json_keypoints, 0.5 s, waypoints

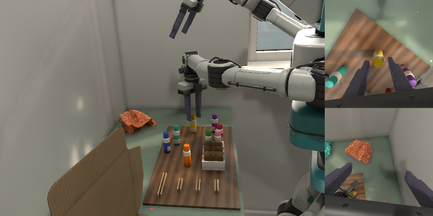R 641 -210 441, 50 0 -87, 0 -100 0, 128. L 535 -85 93, -1 0 -100, -47 -88 0, 44. Base. Camera 95 1050 631, 43 -82 -37, -90 -44 -7
{"right": {"points": [581.9, -210.6, 544.9, 641.4, -136.3, 440.9, 641.5, -284.3, 440.6]}, "left": {"points": [536.1, -84.8, 213.3, 519.8, -113.0, 93.5, 550.1, -56.2, 93.2]}, "base": [0.0, 0.0, 0.000]}

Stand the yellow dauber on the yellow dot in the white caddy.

{"right": {"points": [582.1, -210.9, 545.2, 641.6, -136.7, 441.1, 641.7, -284.7, 440.9]}, "left": {"points": [535.7, -84.9, 220.9, 525.7, -101.2, 100.9, 543.6, -67.3, 100.9]}, "base": [-0.3, 0.0, 0.000]}
